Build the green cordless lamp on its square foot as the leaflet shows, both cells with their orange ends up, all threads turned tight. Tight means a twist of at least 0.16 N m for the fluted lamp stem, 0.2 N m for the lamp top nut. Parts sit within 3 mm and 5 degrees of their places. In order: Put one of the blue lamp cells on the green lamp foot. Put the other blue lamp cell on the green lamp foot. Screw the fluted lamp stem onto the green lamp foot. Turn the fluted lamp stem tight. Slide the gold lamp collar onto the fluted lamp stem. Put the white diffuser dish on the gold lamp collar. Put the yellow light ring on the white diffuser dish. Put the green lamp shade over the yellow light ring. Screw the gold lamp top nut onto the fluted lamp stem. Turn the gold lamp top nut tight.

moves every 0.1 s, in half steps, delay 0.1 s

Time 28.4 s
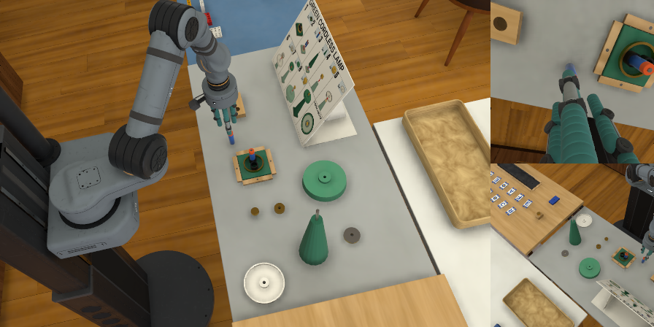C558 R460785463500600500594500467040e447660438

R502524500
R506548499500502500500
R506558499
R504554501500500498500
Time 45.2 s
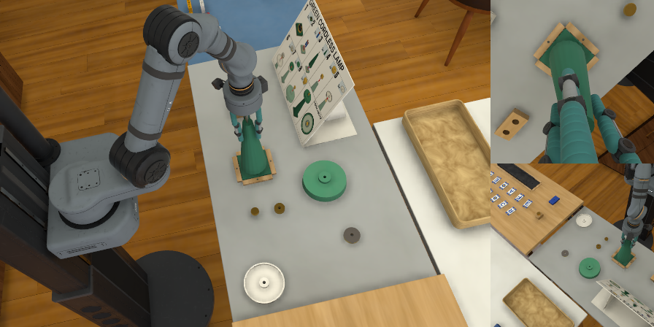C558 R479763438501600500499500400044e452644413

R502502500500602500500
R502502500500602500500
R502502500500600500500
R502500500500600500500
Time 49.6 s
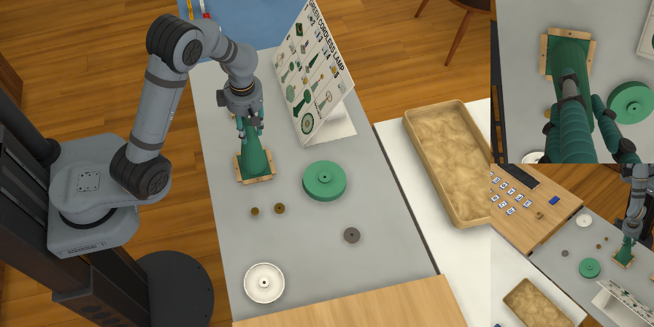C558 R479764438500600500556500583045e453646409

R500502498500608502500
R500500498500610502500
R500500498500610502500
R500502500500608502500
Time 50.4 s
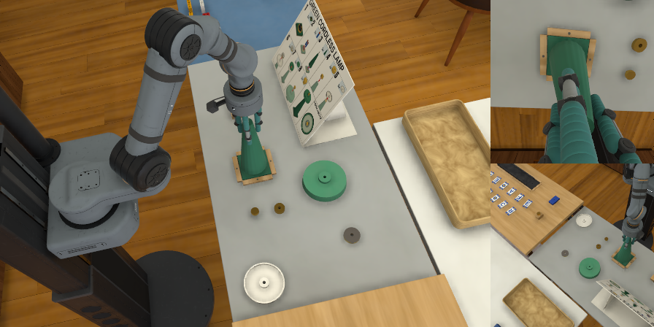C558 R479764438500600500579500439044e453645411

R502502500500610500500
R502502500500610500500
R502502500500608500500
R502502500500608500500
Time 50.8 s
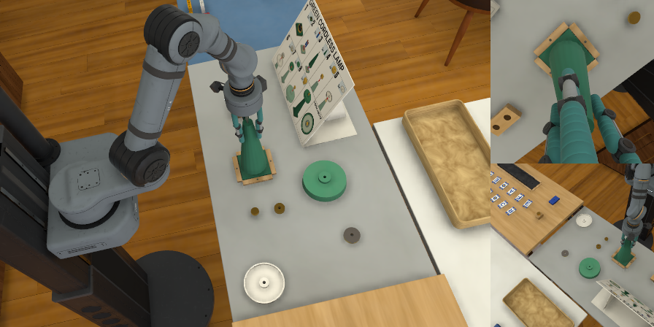C558 R479764438500600500510500400044e452644413

R502502500500608500500
R502502500500608500500
R502502500500608500500
R502502500500608500500
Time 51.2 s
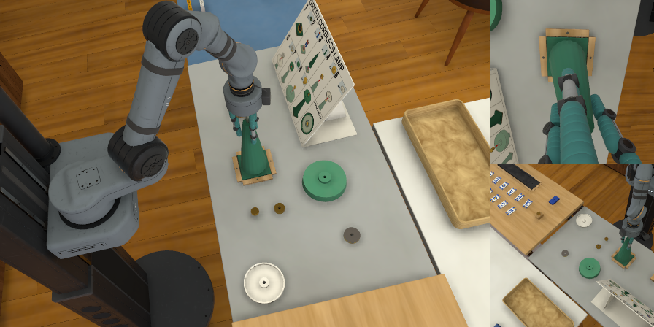C558 R479764438501600500434500425044e452643415

R502502500500608500500
R502502500500610500500
R502502500500602500500
R502502500500562500500
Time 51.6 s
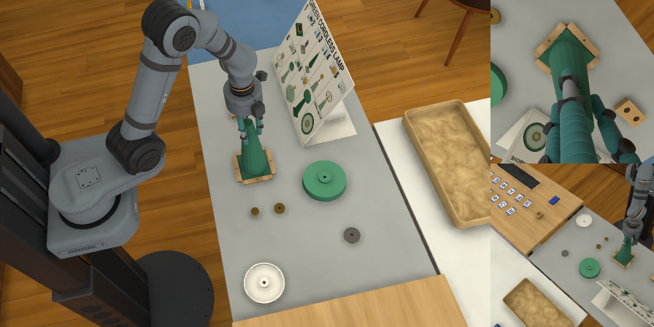C558 R479764438500600500400500497044e451643417

R502500500500522500500
hold
hold
R502500500500488500510
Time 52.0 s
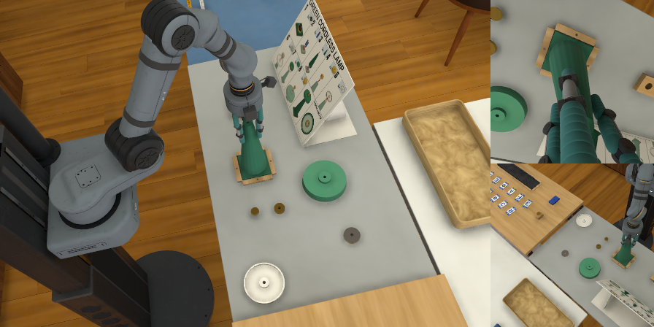C558 R479764438500600500403500525044e451643417

R502500498500472500509e507502491
R502502498500438500500
R500502498500408500500
R498500502502394500500
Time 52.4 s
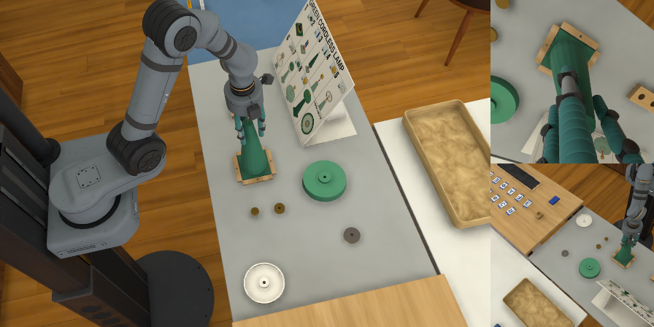C558 R479764438500600499400500501053e452643416

R498500502502392502500
R500500500500392502500
R500500498500392500500
R498500500500392500500
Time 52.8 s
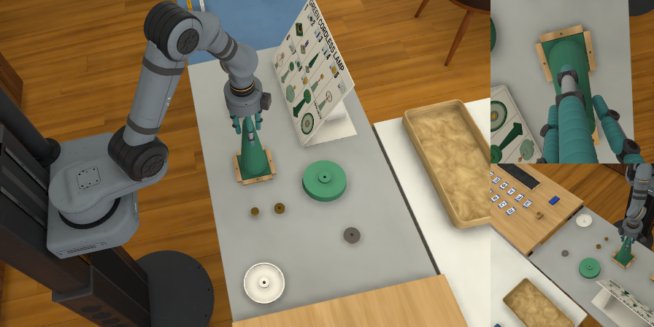C558 R479764438500600500430500429053e452644415

R498500500500392500500
R500500500502390500500
R502500500502390502500
R500500500500392502500
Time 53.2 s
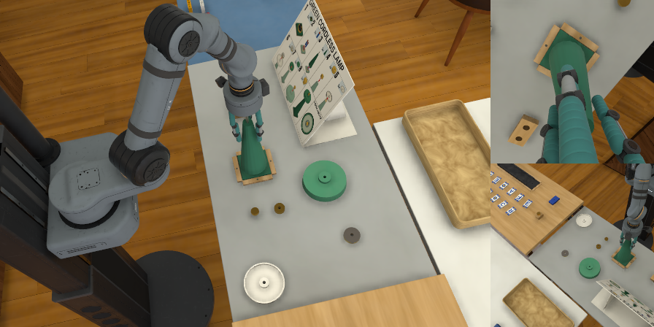C558 R479764438501600500505500400053e453644413

R500500500500392500500
R500500500500392500500
R500500500500392500500
R500500500500392500500
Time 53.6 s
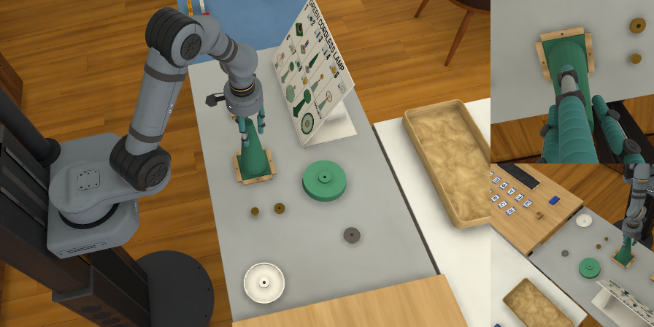C558 R479764438500600500576500435053e453645411

R500500500500392500500
R500500500500390502500
R500500500500390502500
R500500500502392500500
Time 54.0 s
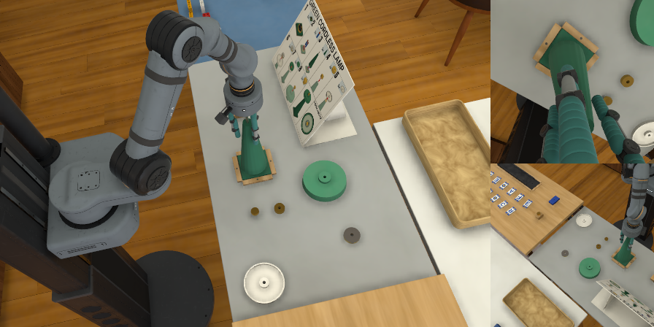C558 R479764438500600500599500511053e453646410

R500500500502392500500
R500500500500392500500
R500500500500400500483
hold
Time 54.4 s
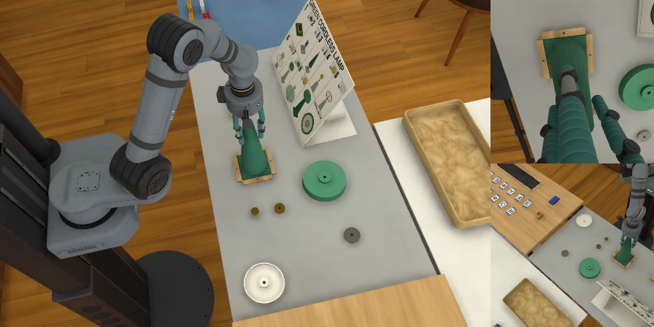C558 R479764438500600500561500580053e453646409

R500500500500504500500
R500500500500558500500
R500502500500592500500
R500502500500606500500
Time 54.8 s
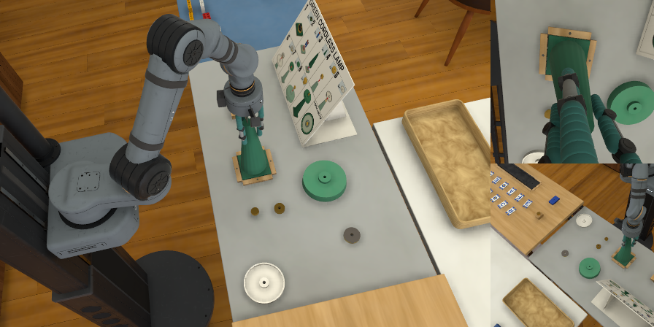C558 R479764438500600500556500583045e453646409

R500500500500608500500
R500500500500610500500
R500500500500610500500
R502500500500610502500
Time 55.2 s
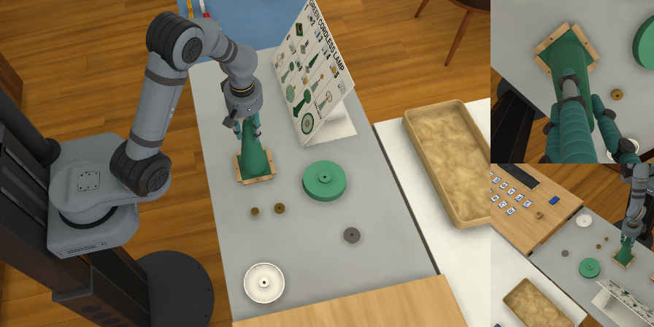C558 R479764438500600500599500517044e453645410

R502502500500608502500
R500502500500608500500
R500502500500608500500
R502500500500608502500
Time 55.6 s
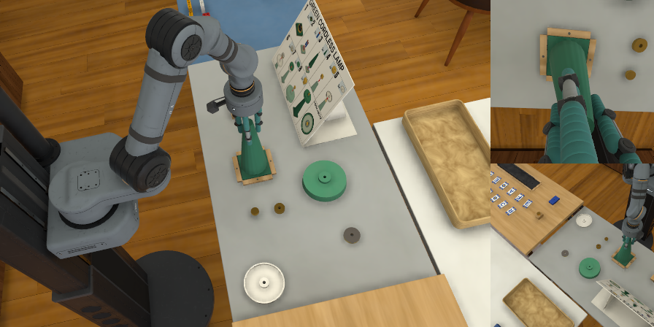C558 R479764438500600500579500439044e453645411

R502502500500608502500
R500502500500610500500
R500502500500610500500
R502502500500608500500
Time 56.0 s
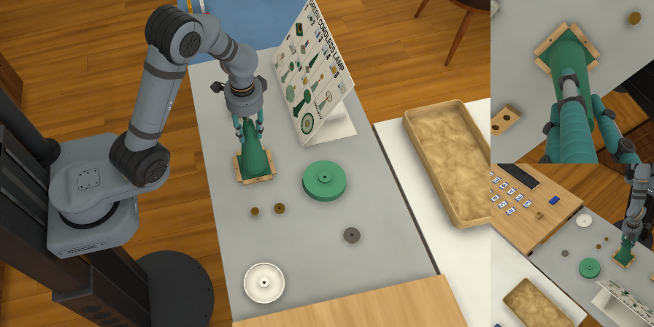C558 R479764438501600500510500400044e453644413

R500502498500608500500
R500502498500608500500
R502502500500610502500
R502502500500610500500
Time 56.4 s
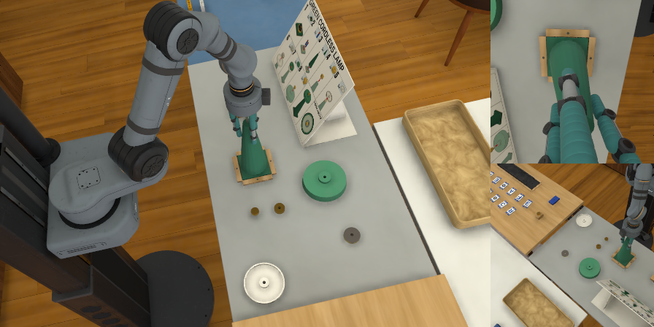C558 R479764438501600500434500425044e452643415

R500502500500608500500
R502502500500608500500
R500502500500598500510
R500502498500552500509
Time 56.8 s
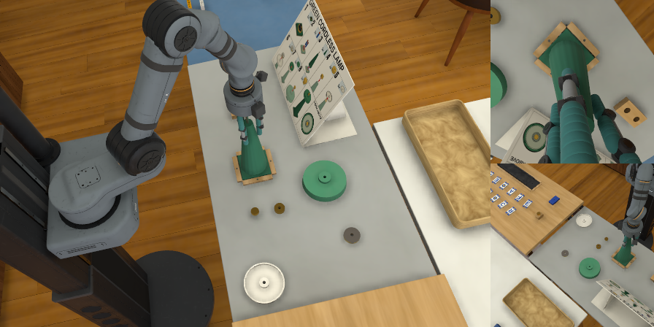C558 R479764438500600500400500496044e451643417

R502500500500496500500
R502500500500444500500
R500500500500408500500
R498500500500392500500
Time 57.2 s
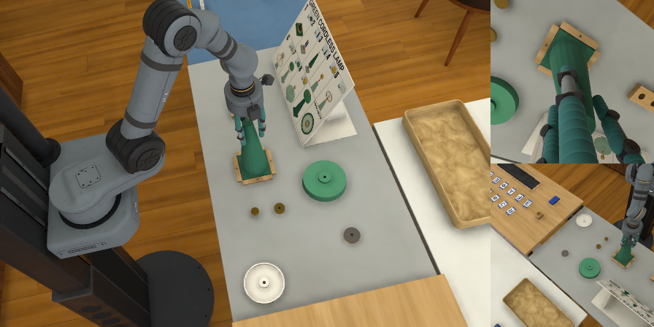C558 R479765438500600500400500502053e451643417

R498500500500390500500e507504483
R500500500500392500500
R500500498502392502500
R500500500502392502500
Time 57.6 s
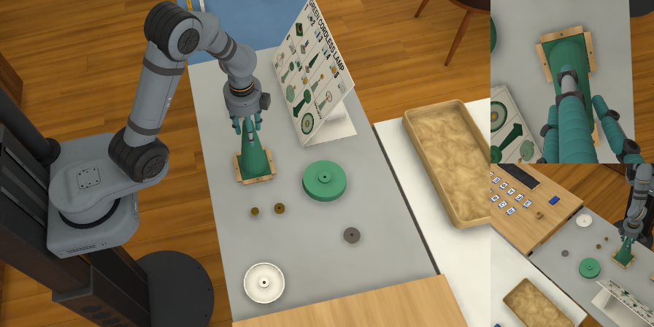C558 R479765438501600499430500428053e452644414

R500500502500390500500
R500500500500390500500
R500500500500392502500
R500500500502392502500
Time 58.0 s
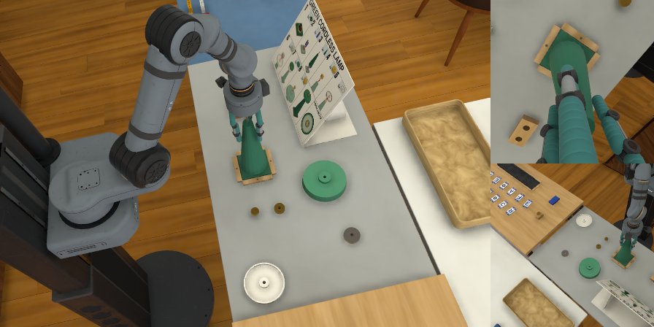C558 R479765438501600500504500400053e453644413

R500500500502392500500
R500500500500392500500
R500500500500390500500
R500500500500390500500
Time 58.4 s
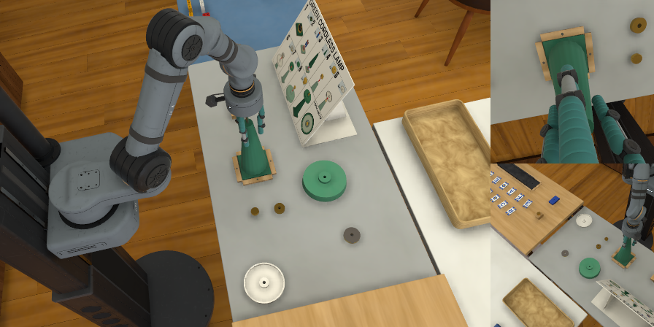C558 R479765438500600500576500435053e453645411

R500500500500392500500
R500500500500392500500
R500500500500392500500
R500500500500392502500
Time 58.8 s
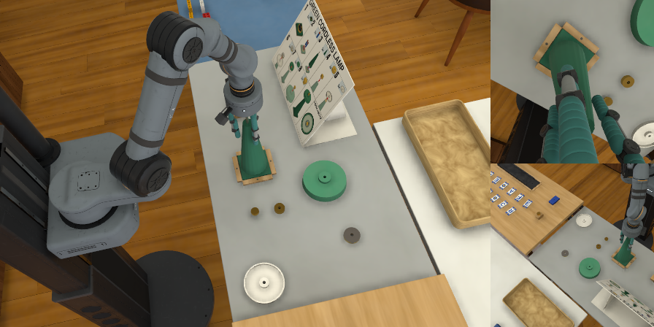C558 R479765438500600500599500510053e453646410

R500500500500392502500
R500500500500390500500
R500500500500398500500
R500500500500436500500
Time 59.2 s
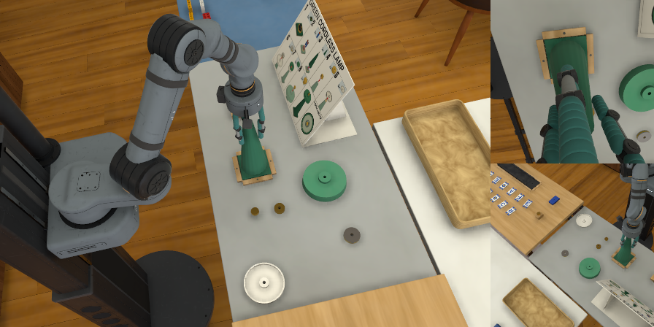C558 R479765438500600500560500580053e454647409

hold
hold
hold
R500500500500512500483
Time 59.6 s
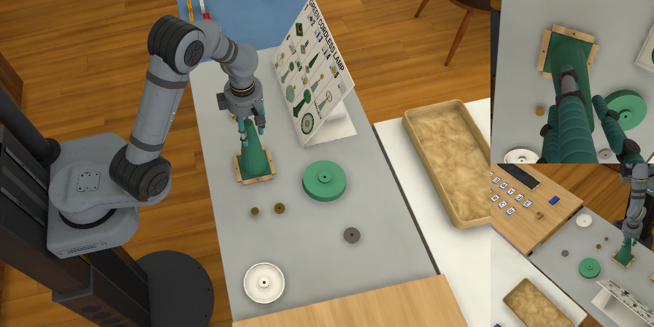C558 R479765438500600500535500594053e454647409

R500500500500528500500
R500500500500558500500
R500500500500586500500
R500500500500598500500
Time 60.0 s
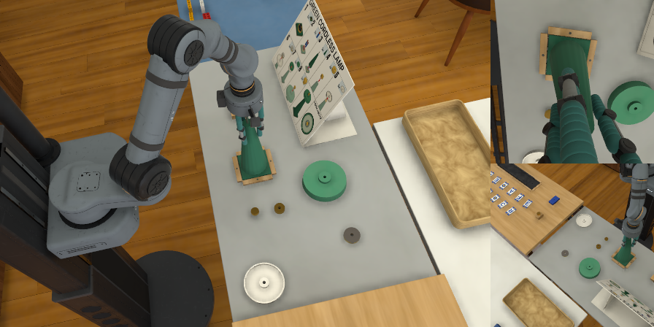C558 R479765438500600500556500583045e454647409

R500500500500600500500
R500500500500602500500
R500500500500602500500
R502500500500602500500
